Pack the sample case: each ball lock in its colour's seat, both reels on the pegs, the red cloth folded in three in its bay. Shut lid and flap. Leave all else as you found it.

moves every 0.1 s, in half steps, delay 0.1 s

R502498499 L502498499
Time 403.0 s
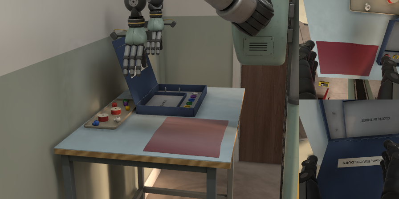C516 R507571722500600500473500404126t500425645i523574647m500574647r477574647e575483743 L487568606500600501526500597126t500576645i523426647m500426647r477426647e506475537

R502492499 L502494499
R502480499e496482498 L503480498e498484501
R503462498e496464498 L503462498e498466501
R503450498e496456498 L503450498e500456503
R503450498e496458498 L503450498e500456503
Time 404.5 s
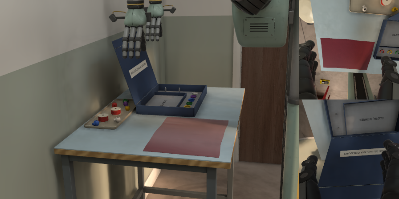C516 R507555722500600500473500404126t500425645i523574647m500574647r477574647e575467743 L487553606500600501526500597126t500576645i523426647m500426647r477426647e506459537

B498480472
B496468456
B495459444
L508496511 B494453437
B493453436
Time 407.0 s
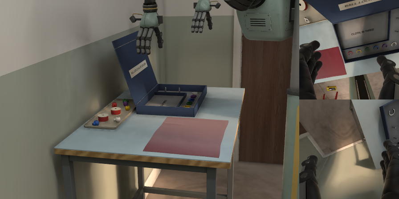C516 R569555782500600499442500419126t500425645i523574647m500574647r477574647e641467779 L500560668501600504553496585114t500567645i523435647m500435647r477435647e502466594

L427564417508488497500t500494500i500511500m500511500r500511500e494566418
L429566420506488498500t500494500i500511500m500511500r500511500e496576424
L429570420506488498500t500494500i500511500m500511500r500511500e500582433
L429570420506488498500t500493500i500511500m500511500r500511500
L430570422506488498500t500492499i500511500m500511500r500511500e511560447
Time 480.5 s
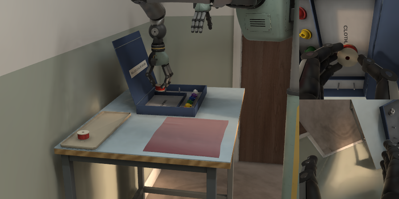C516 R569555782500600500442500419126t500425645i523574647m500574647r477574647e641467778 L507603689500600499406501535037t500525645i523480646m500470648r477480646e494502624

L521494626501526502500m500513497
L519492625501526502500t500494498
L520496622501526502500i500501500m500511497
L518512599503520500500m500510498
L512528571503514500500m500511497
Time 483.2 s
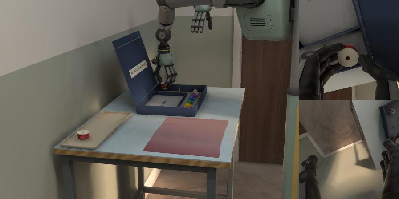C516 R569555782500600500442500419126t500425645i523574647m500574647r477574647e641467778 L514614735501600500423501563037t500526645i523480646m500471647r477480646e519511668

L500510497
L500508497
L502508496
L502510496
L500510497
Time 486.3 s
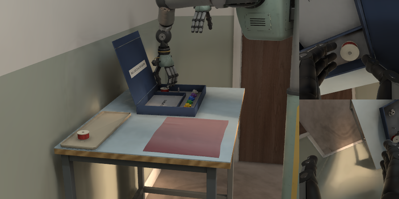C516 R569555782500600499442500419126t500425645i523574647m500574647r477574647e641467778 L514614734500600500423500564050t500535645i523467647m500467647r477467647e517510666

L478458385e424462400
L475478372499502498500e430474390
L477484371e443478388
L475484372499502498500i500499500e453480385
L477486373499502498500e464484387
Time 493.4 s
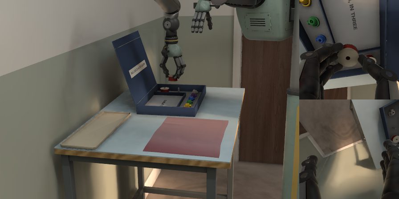C516 R569556782500600500442500419126t500425645i523574647m500574647r477574647e641467778 L524599713501600500414501551037t500526645i523480645m500471647r477481645e503497646

L540526585e560526582
L529540556503498500500e545536554
L513544528
L505542506
L500526497
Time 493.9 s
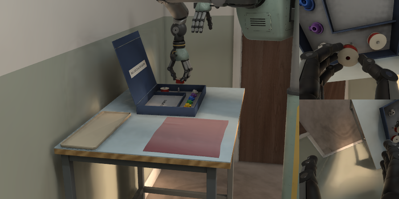C516 R569555782500600500442500419126t500425645i523574647m500574647r477574647e641467778 L532609731501600500412501548037t500526645i523480645m500471647r477481645e516505665

hold
hold
hold
hold
hold
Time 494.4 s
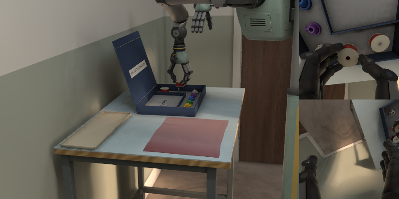C516 R569555782500600500442500419126t500425645i523574647m500574647r477574647e641467778 L532611731501600500412500548037t500526645i523480645m500471647r477481645e517507666

L498498494
L498498494
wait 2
L499498498
L497502500
L493504500
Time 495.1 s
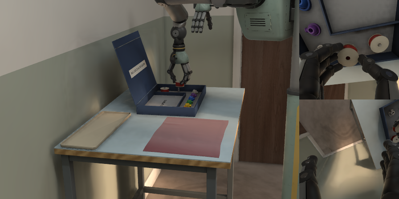C516 R569555782500600500442500419126t500425645i523574647m500574647r477574647e641467778 L532611731501600501412500548037t500526645i523480645m500471647r477481645e516507665

L493506500
L496506501
L499508498
L500510497
L502510496
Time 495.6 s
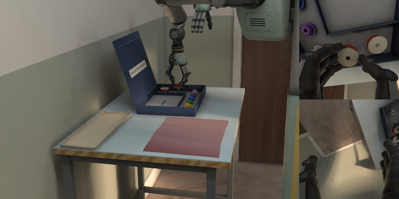C516 R569555782500600500442500419126t500425645i523574647m500574647r477574647e641467778 L530613731501600501412500548037t500526645i523480645m500471647r477481645e517508666

L502510496t500492498
L500510497
L500508497
L502508499
L502510499
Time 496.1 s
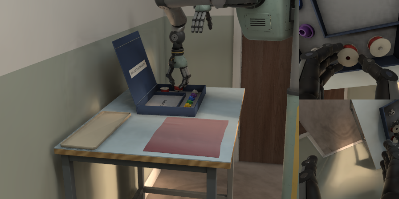C516 R569555782500600500442500419126t500425645i523574647m500574647r477574647e641467778 L530616731501600500412500548037t500526645i523480645m500471647r477481645e517510666

L500510497
L500510497
L500508497t500495499m500510498
L502506499t500498500i500501500m500503500
L502506499t500501500i500499500m500499500
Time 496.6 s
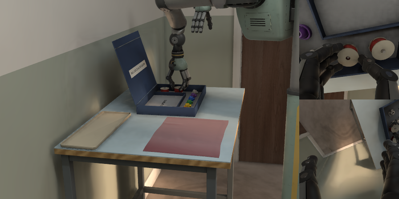C516 R569555782500600500442500419126t500425645i523574647m500574647r477574647e641467778 L530620731501600500412500548037t500526645i523480645m500471647r477481645e518513667

Lr500499500
Lt500501500i500498500m500499500r500498500
Li500498500m500499500
Lt500503500i500496500m500497500r500496500
Lt500506500i500491501m500496500r500491501
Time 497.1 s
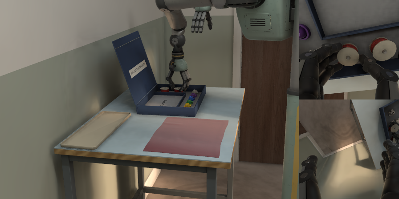C516 R569555782500600500442500419126t500425645i523574647m500574647r477574647e641467778 L530621732501600500412500548041t500528645i523478646m500469647r477480645e519513667

Lm500497499r500491501
L499498496t500503499m500500499r500493501
Lt500501500r500496501
Lt500502500i500497500m500499500r500496501
L500490497m500499500
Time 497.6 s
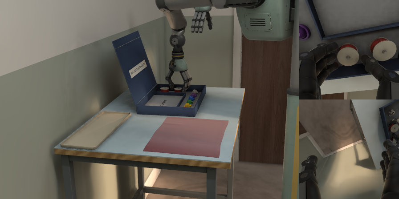C516 R569555782500600500442500419126t500425645i523574647m500574647r477574647e641467778 L530621731501600501412500548048t500533645i523470647m500467647r477471646e518513667

L499466496m500501500r500497500
L495444484500502500500t500497500i500503500m500503500r500503500
L480434453501510502500t500496500i500504500m500505500
L465444419503518500500t500499500i500501500m500501500r500501500
L453468395504522499500t500495499i500502500m500503500r500502500e430458405
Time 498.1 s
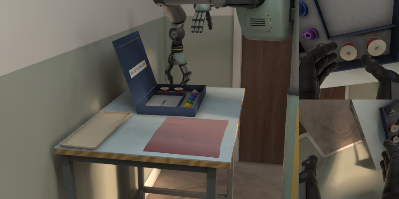C516 R569556782500600499442499419126t500425645i523574647m500574647r477574647e641467778 L528610727500600501414499551046t500533645i523469647m500468647r477470647e513506662

L448488382504526499500t500498500i500502500
L447496377503528498500t500496499r500503500
L448496382503526498500t500501500i500501500r500501500
L448496382504526499500t500500501m500501500
L447496380504526499500t500501500e473482371
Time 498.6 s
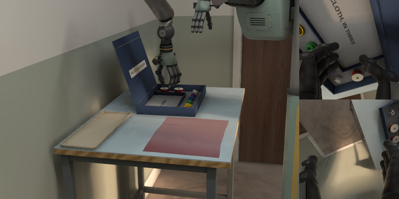C516 R569555782500600500442500419126t500425645i523574647m500574647r477574647e641467779 L514606697501600505429497570040t500529645i523472647m500471647r477472647e496498631

L447496377504526499500e485484372
L447496380506528501500e493506359
L447496380506528501500e505516358
L445498381504526499500e518524358
L444500383504526499500e529526367
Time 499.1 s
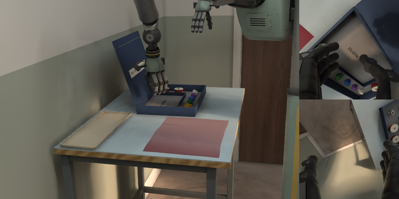C516 R569555782500600500442500419126t500425645i523574647m500574647r477574647e641467779 L500605664502599510449492586041t500530645i523472647m500472647r477472647e493497593

L440502385504528502500
L436504388505528504500e542522395
L432506391505528504500e544524411
L430510390505528504500e541516430
L429510393505526504500e535510447
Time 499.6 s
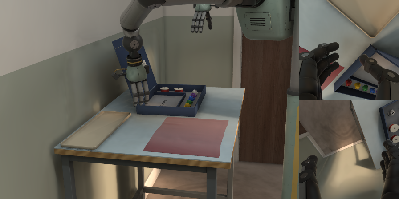C516 R569555782500600500442500419126t500425645i523574647m500574647r477574647e641467779 L484606635504599514470488595041t500530645i523472647m500472647r477472647e504503560

L428508394505526504500e526506458
L429510393505528504500
L428510394506528505500
L429510393506528505500
L428510392504528505500
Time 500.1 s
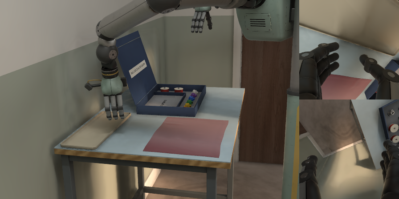C516 R569555782500600500442500419126t500425645i523574647m500574647r477574647e641467778 L462609603505598519497481598041t500530645i523472647m500472647r477472647e512506549

L430510395504526505500
L433508398505526504500
L439506406504524505500
L452504428502518503500
L470502452502512503500
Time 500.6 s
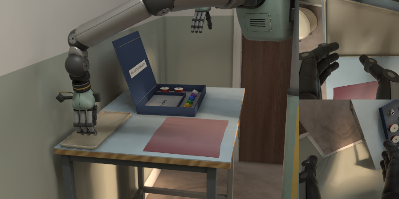C516 R569555782500600500442500419126t500425645i523574647m500574647r477574647e641467778 L443613574507597523522476594041t500530645i523472647m500472647r477472647e506508556

L486498478
hold
hold
hold
hold
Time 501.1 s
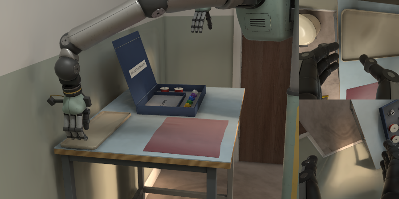C516 R569555782500600500442500419126t500425645i523574647m500574647r477574647e641467778 L439613568507597524527475593041t500530645i523472647m500472647r477472647e503509561

L503498500
L504498502
L505496504
hold
hold
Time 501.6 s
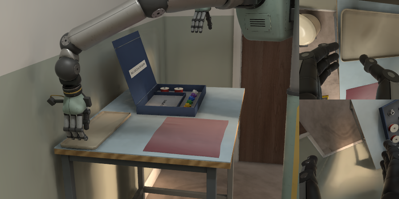C516 R569555782500600500442500419126t500425645i523574647m500574647r477574647e641467778 L439613568507597524527475593041t500530645i523472647m500472647r477472647e503509561

hold
L501516502
L498536504
L499540506
L502532509
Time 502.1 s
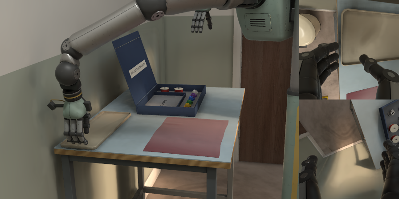C516 R569555782500600500442500419126t500425645i523574647m500574647r477574647e641467778 L439618569507597524527475593041t500530645i523472647m500472647r477472647e502512563

L508516514
L511502522
L514496532
L515496544
L520496557
